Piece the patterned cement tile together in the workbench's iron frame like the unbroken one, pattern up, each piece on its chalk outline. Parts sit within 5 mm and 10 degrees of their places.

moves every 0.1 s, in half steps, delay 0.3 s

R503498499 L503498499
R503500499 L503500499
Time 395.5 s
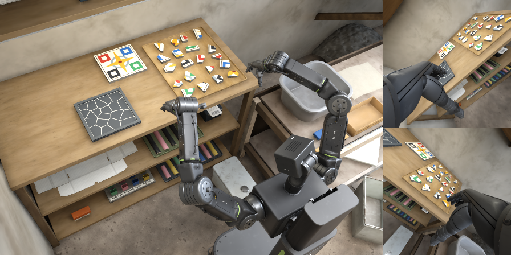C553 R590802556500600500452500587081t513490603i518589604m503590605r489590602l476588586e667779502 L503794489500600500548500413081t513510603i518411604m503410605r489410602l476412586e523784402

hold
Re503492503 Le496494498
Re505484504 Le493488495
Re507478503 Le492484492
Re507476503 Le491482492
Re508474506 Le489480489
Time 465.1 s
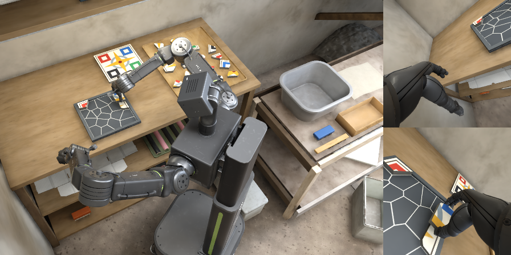C553 R431853564500600500453500588056t513505604i520572605m505575605r492534548l482534544e509782573 L398841461500600501578500437079t513507604i520415606m505415605r492466555l482467550e446757389

hold
hold
hold
hold
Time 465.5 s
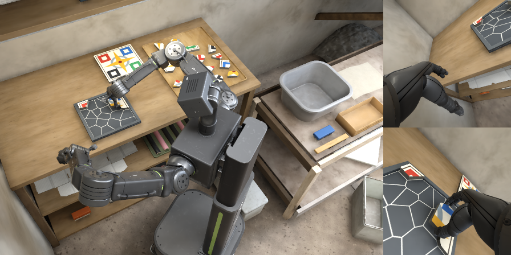C553 R427855559500600500453500588056t513505604i520572605m505575605r492534548l482534544e503783568 L398841461501600501578500437079t513507604i520415606m505415605r492466555l482467550e446757389

hold
hold
R504498502
hold
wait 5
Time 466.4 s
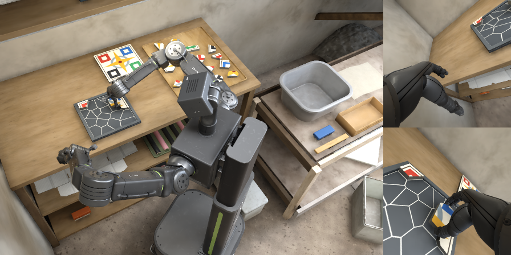C553 R427855559500600500453500588056t513505604i520572605m505575605r492534548l482534544e503783568 L398841461500600501578500437079t513507604i520415606m505415605r492466555l482467550e446757389

R502502496
R501504494500498500500
R502506496
R503506499
R503510499
R503514499
R504514500
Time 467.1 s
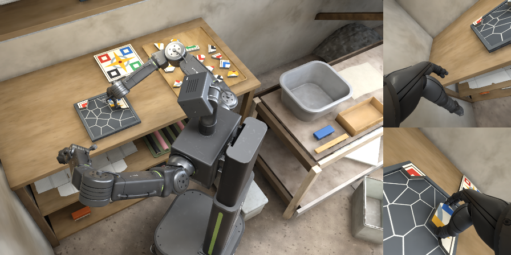C553 R427856558500600500452500588056t513505604i520572605m505575605r492534548l482534544e503783568 L398841461501600501578500437079t513507604i520415606m505415605r492466555l482467550e446757389

R506510502
R506510502
R504512502
R502510501
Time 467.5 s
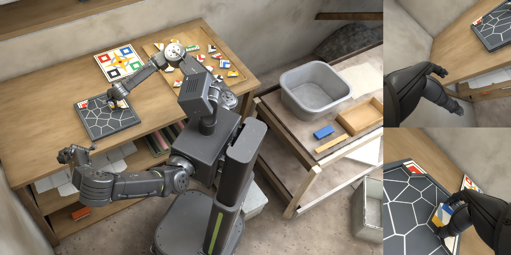C553 R427858558500600500452500588056t513505604i520572605m505575605r492534548l482534544e502785568 L398841461501600501578500437079t513507604i520415606m505415605r492466555l482467550e446757389

R503508499
hold
hold
hold
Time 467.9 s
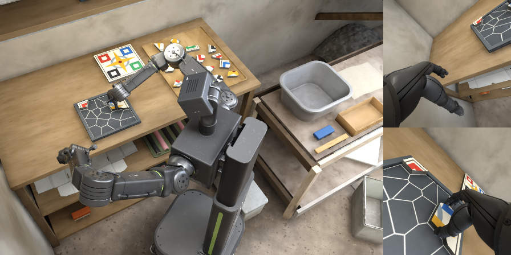C553 R427861558500600500452500588056t513505604i520572605m505575605r492534548l482534544e502786568 L398841461500600501578500437079t513507604i520415606m505415605r492466555l482467550e446757389

Rt501512500i499493500m500493500r500501499l500501499
Rt500504500i500498500m500498500r500501500l500501500
Rt500499500i500501500m500501500r500499500l500500501
Rt500499500i500501500m500501500r500499500l500499501
Rt500498500i500502500m500502500l500499500
R502500501t500498500i500502500m500502500
Rt500495500i500506500m500505500r500500501l500500501
Rt500496500m500503500r500500503
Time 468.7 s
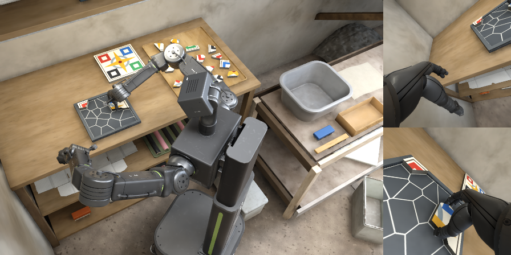C553 R427861558500600500452500588059t513503604i520574605m505577605r492534548l481534544e502786568 L398841461501600501578500437079t513507604i520415606m505415605r492466555l482467550e446757389

Rm500501500r500500506l501499504
hold
Rl500500503
Rr500500502l500500502
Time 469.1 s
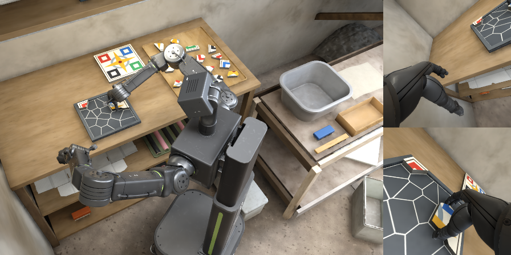C553 R427861558500600500452500588069t513499604i520579605m505580605r492534549l481534545e502786568 L398841461500600501578500437079t513507604i520415606m505415605r492466555l482467550e446757389

Rr500500502
Rt500501500l501500502
R502494501
R502486501
R504476502
R506470502
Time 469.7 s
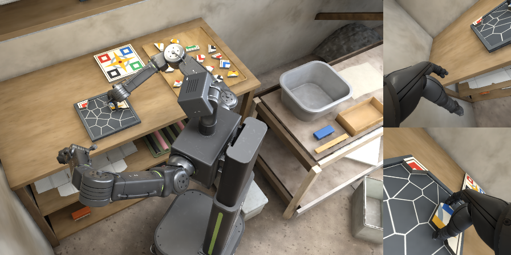C553 R427861558500600500452500588069t513498604i520580605m505580605r492534555l482533549e502786568 L398841461500600501578500437079t513507604i520415606m505415605r492466555l482467550e446757389

R508468506500504500500e508478501
R517468520500510500500e512470503
R528472540500516500500e519464506
R545478567500526500500e533472519
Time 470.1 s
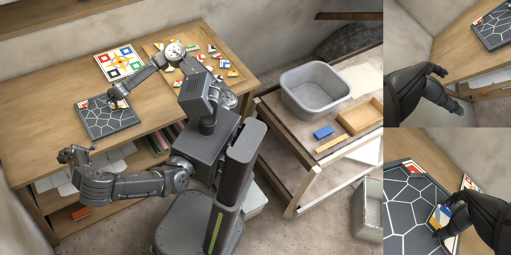C553 R427858559500600500452500588068t513499604i520580605m505580605r492534555l482533550e503785568 L398841461501600501578500437079t513507604i520415606m505415605r492466555l482467550e446757389

R562484590500536500500e543482527
R575490608500544500500e554494536
R583494621500550500500e560500539
R587498627500552500500e560510539
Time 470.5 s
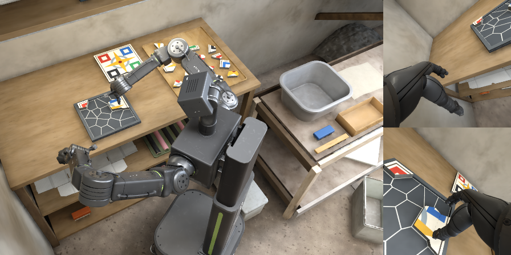C553 R431853565500600500460500592068t513499604i520580605m505580605r492534555l482533550e507779570 L398841461501600501578500437079t513507604i520415606m505415605r492466555l482467550e446757389

R586498628500552500500e557510533
R588500629501552498500e553514529
R588500629501552498500e546514524
R588500629501552498500e540514519
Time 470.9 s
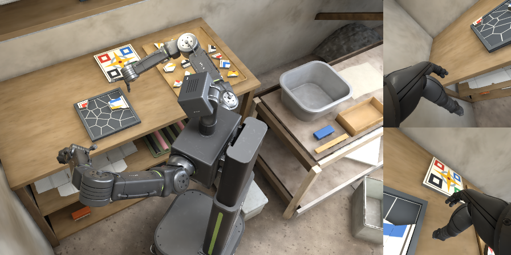C553 R445851586499600500489500599068t513499604i520580605m505580605r492534555l482533550e518778577 L398841461500600501578500437079t513507604i520415606m505415605r492466555l482467550e446757389

R586502628500552500500e530518515
R586506628502552501500e519522512
R585512626503552499500e509530508
R579516615503548499500e496532505
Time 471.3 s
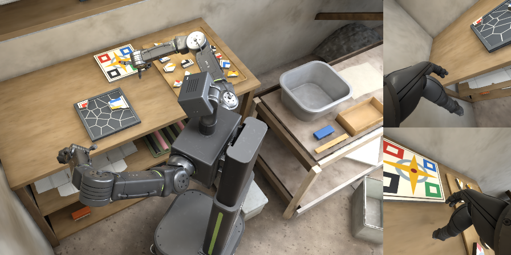C553 R461852610500600499521501598068t513499604i520580605m505580605r492534555l482533550e527781582 L398841461500600501578500437079t513507604i520415606m505415605r492466555l482467550e446757389

R571522602501542498500
R555520580503532499500
R541516557502524501500
R522508531502514501500
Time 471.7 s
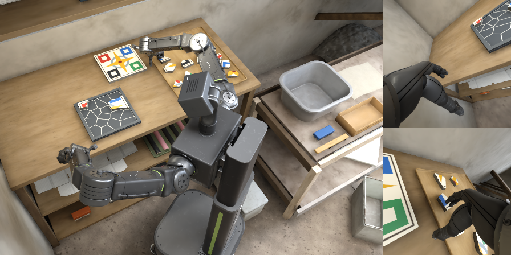C553 R475854633499600499551501586068t513499604i520580605m505580605r492534555l482533550e531785584 L398841461500600501578500437079t513507604i520415606m505415605r492466555l482467550e446757389

hold
hold
R501498498
hold
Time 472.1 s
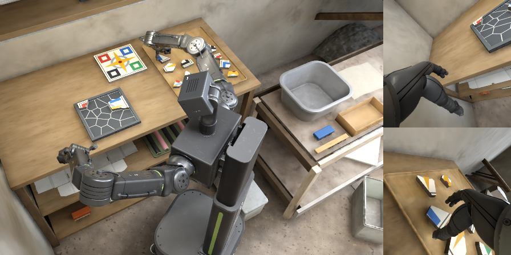C553 R483857645499600499565501576068t513499604i520580605m505580605r492534555l482533550e528791584 L398841461500600501578500437079t513507604i520415606m505415605r492466555l482467550e446757389

hold
hold
R502498496
R500498496
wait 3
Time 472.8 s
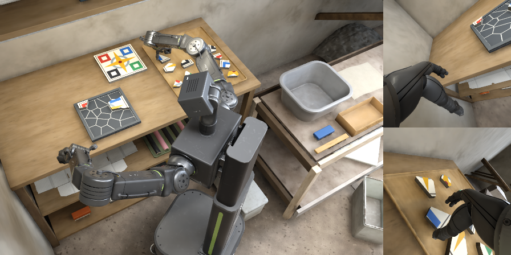C553 R483857645499600500566500576068t513499604i520580605m505580605r492534555l482533550e528791584 L398841461500600501578500437079t513507604i520415606m505415605r492466555l482467550e446757389

R501504498t500503500i500498500m500497500
R502508496t500506500i500495500m500495500
R502512496501500498500m500495500
R501512498t500505500i500495500m500495500
R501516498t500505500i500495500m500495500
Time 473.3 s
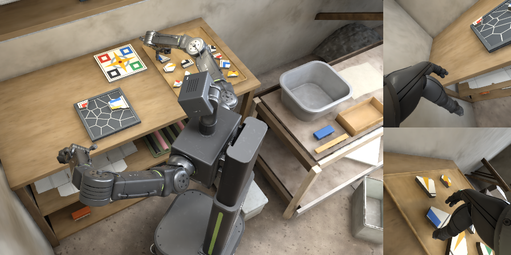C553 R483857645499600500566500576067t513500604i520579605m505579605r492534555l482533550e528791584 L398841461500600501578500437079t513507604i520415606m505415605r492466555l482467550e446757389

R501518498t500505500i500495500m500495500
R503516499t500505500i500495500m500495500
R503510499t500505500i500495500m500495500
Rt500505500i500495500m500495500
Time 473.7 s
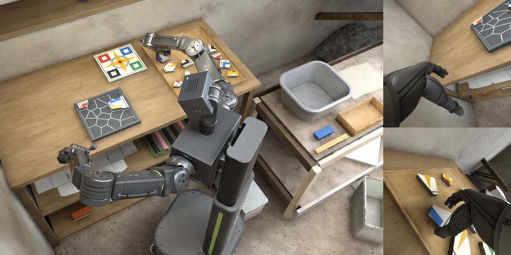C553 R483860645500600500566500576054t513506604i520573605m505573605r492534555l482533550e527793584 L398841461500600501578500437079t513507604i520415606m505415605r492466555l482467550e446757389

Ri500495500m500495500
Rt500504500i500495500m500495500
Rt500499500i500495500m500501500
Ri500495500m500501500
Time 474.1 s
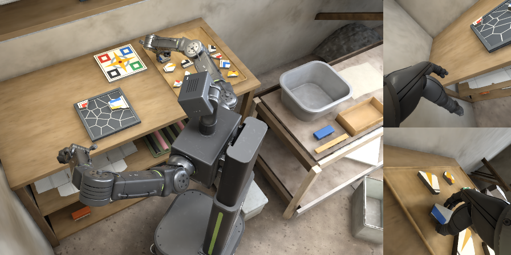C553 R483862645500600500566500576042t513512604i520567605m505567605r492534555l482533550e526794584 L398841461500600501578500437079t513507604i520415606m505415605r492466555l482467550e446757389

Ri500495500
Rt500504500i500499500m500498500
Rt500510499i499498499m500495499r500500499l500500499
Rr500500497l500500498
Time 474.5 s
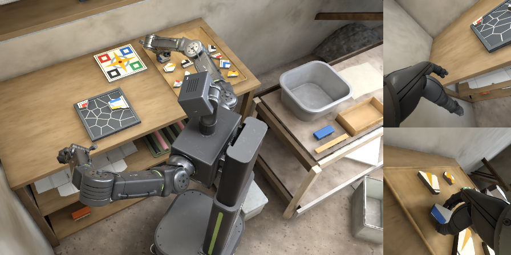C553 R483862645500600500566500576040t513511605i520561606m505566606r492534555l482533550e526794584 L398841461500600501578500437079t513507604i520415606m505415605r492466555l482467550e446757389

Ri499497499
R502486496t501509499i500495499m500496499l500500498
R502474496t501510499m500495499r500500498l500500498
R500462496500498500500r500500498
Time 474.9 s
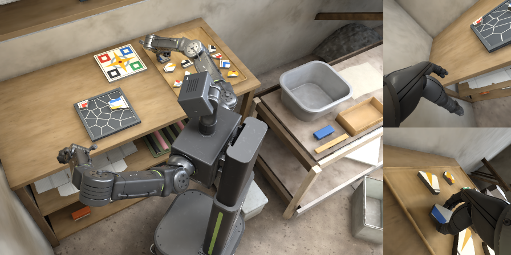C553 R483862645500600500566500576037t513513604i520561605m505565605r492534554l482533549e526794584 L398841461500600501578500437079t513507604i520415606m505415605r492466555l482467550e446757389

R498458495500494500500t500512498i499493499m500493498r500500498l501500498
R491458485500484500500t500513498r500500498
R481462474500472500500t501514498i499492499m500492498r500500498l500501498e516466503
R467470460500456500500t501516497r500500498l500500498
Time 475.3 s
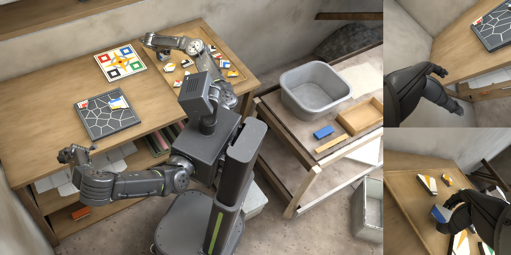C553 R483858645500600500565500576037t513514605i520561605m505565605r492534551l482533547e527792584 L398841461500600501578500437079t513507604i520415606m505415605r492466555l482467550e446757389

R457478449500442500500l500500498
R447486436500430500500i499492498r499501499l500501498
R441494429497420501500l500501499
R436498425497416501500
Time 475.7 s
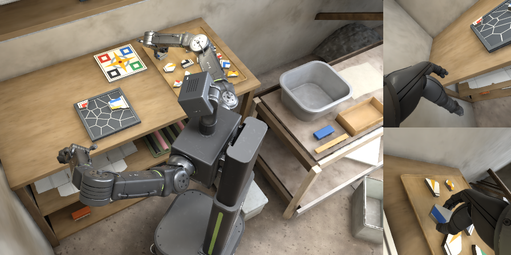C553 R479852640500600500548499587036t513514605i520560606m505564605r492534549l482534544e531786585 L398841461500600501578500437079t513507604i520415606m505415605r492466555l482467550e446757389

R435498424497414501500r500501499e527510507
R435498424500414500500e523520508
R434498426499414502500
R436498427499414502500
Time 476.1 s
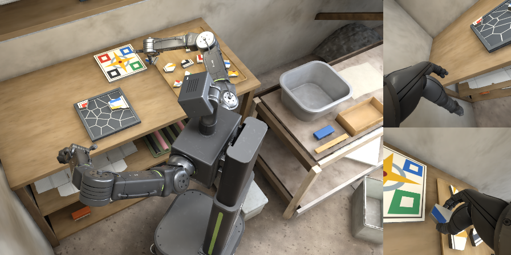C553 R468851627501600500501500600036t513514604i520560605m506564605r491534548l482535543e538783586 L398841461500600501578500437079t513507604i520415606m505415605r492466555l482467550e446757389

R436498427499414502500
R436498425499414502500
R435498424499414502500e477504497
R434500426499414502500e466502494
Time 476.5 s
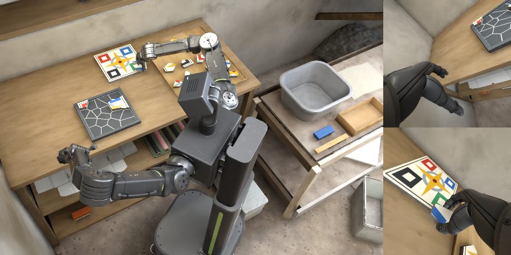C553 R456851614501600500449500586036t513514604i520560605m506564605r492535547l482535543e541786587 L398841461500600501578500437079t513507604i520415606m505415605r492466555l482467550e446757389

R434498426499414502500
R434498426499414502500
R434498426499414502500
R434498426499414502500
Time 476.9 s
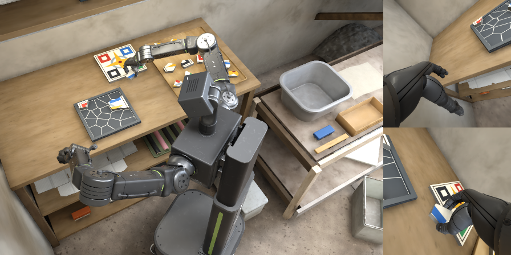C553 R444851600501600500412501548036t513514604i520560605m506564605r492535547l482535543e538786586 L398841461500600501578500437079t513507604i520415606m505415605r492466555l482467550e446757389

R434500426497414501500
R434504426497414501500
R436508427497414501500
R442514432499420502500
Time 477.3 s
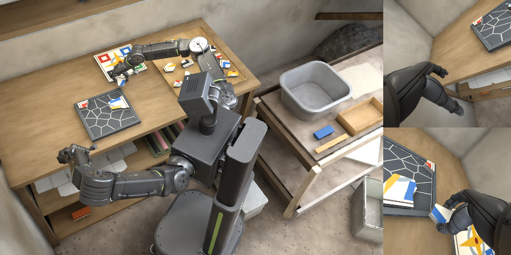C553 R432851587501600501400501496036t513514605i520560605m506564605r492535547l482535543e529790584 L398841461500600501578500437079t513507604i520415606m505415605r492466555l482467550e446757389

R448516439499430502500
R460516450499446502500
R473512462501462503500
R487506479501478503500
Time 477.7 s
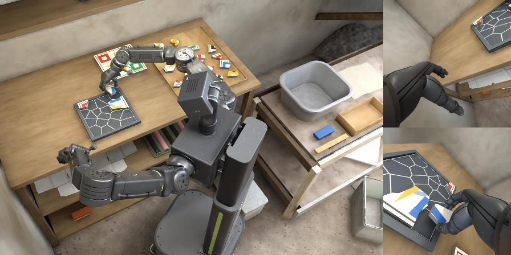C553 R420853574501600500415501447036t513514604i520560605m506564605r492535547l482535543e513800577 L398841461500600501578500437079t513507604i520415606m505415605r492466555l482467550e446757389

hold
hold
hold
hold
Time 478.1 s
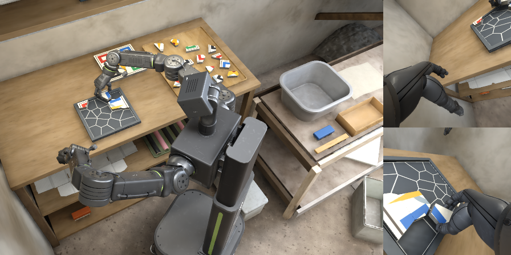C553 R415855568500600500429500429036t513514604i520560605m506564605r492535547l482535543e501804568 L398841461500600501578500437079t513507604i520415606m505415605r492466555l482467550e446757389

hold
hold
hold
R506498501t502516497m499492498r500501499
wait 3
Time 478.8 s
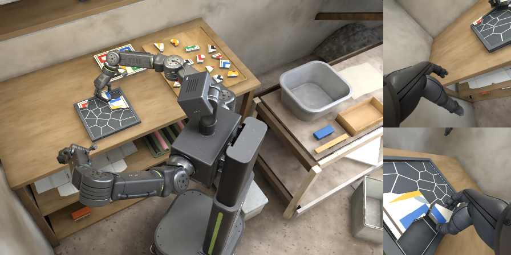C553 R415855568500600500430500429036t513514604i520560605m505564605r492535547l482535543e501804567 L398841461500600501578500437079t513507604i520415606m505415605r492466555l482467550e446757389

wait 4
R503500497501498498500
R503502497502496496500
R503508497
R503512497
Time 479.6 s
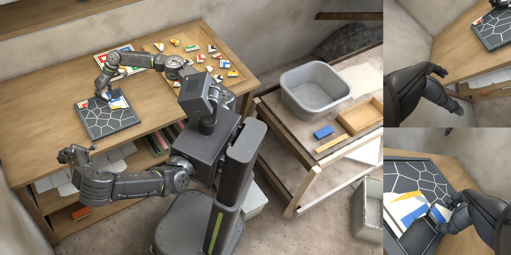C553 R415855569500600500430500429036t514514605i520560605m505564605r492536547l482535543e501804568 L398841461500600501578500437079t513507604i520415606m505415605r492466555l482467550e446757389

R504512500
R504510500500498500500
R505512498t500516497m500493499
R503512497
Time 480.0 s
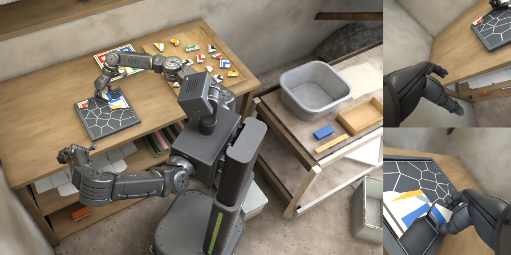C553 R415857568502600501431502428036t514514605i520560605m505564605r492536547l482535543e500805566 L398841461500600501578500437079t513507604i520415606m505415605r492466555l482467550e446757389

R504510500
R504506500
R504504500
hold
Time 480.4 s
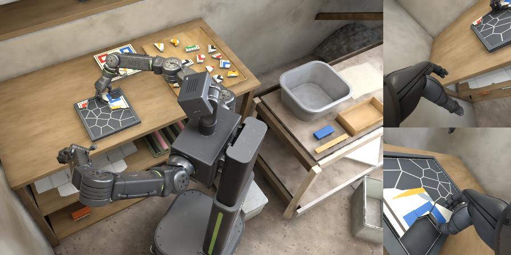C553 R415859568502600501432502427036t513514605i520560605m505564606r492536547l482535543e499806565 L398841461500600501578500437079t513507604i520415606m505415605r492466555l482467550e446757389

hold
hold
Rt500508499i500496499m500496499
Rt500501500i500499500m500499500
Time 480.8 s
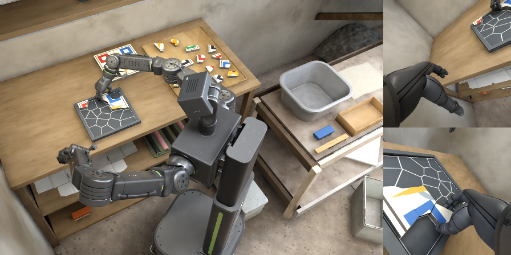C553 R416861568502600501432502427036t513514605i520560605m505564606r492536547l482535543e499807565 L398841461500600501578500437079t513507604i520415606m505415605r492466555l482467550e446757389

Rt500499500i500501500m500501500
Rt500499500i500502500m500502500
Rt500499500i500503500m500503500
Rt500498500i500503500m500503500
Rt500492500i500510500m500508500r500499503l500500502
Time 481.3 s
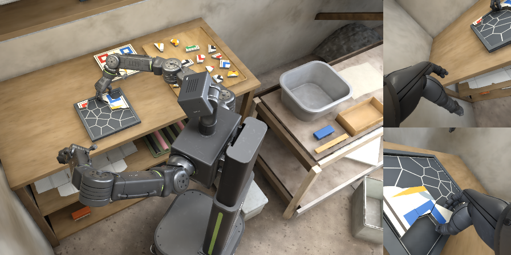C553 R416861568502600501432502427039t513512605i520561605m505565606r492536547l482535543e499807565 L398841461500600501578500437079t513507604i520415606m505415605r492466555l482467550e446757389

Rt500488500i500515500m500512500l500499503
Ri500514500r500498506l501498503
Rr500500504l500499504
Rr500500502
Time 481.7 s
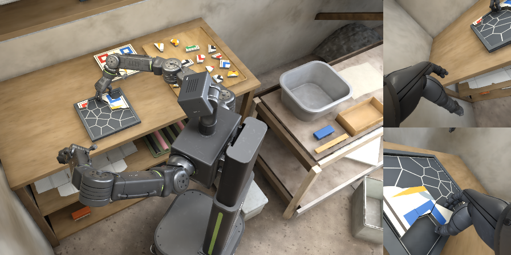C553 R416861568502600501432502427050t513507605i520568606m505571606r492535548l482535544e499807565 L398841461500600501578500437079t513507604i520415606m505415605r492466555l482467550e446757389

Rr500500502l500500503
hold
hold
Rr500500502
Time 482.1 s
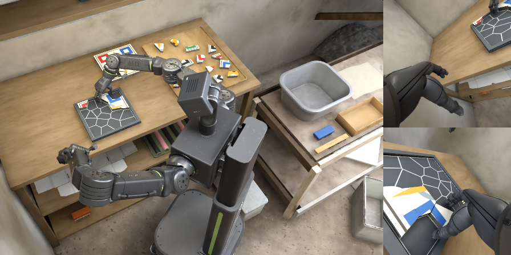C553 R416861568502600501432502427068t513499605i520579606m505579606r492534553l482533548e499807565 L398841461500600501578500437079t513507604i520415606m505415605r492466555l482467550e446757389

R503496499l500500501
R503490499
R503480497e500484500
R507472499
R508466501499500502500
R519468506
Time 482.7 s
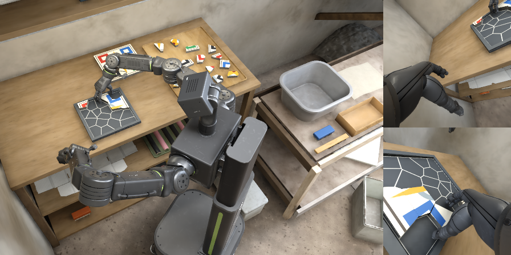C553 R415860568502600501432502427068t513499605i520579606m505579606r492534555l482533550e499807565 L398841461500600501578500437079t513507604i520415606m505415605r492466555l482467550e446757389

R536470513501500503500
R561476524503498503500
R588480533502496505500
R611486541503496508500
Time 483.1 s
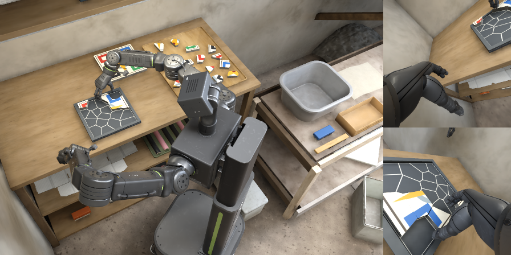C553 R417854569501600501432501427068t513499605i520579606m505579606r492534555l482533550e501803568 L398841461501600501578500437079t513507604i520415606m505415605r492466555l482467550e446757389

R629492549503496508500e633492566
R638496553506496507500e640490554
R642498554506494507500e638494539
R642500554506494507500e634498527
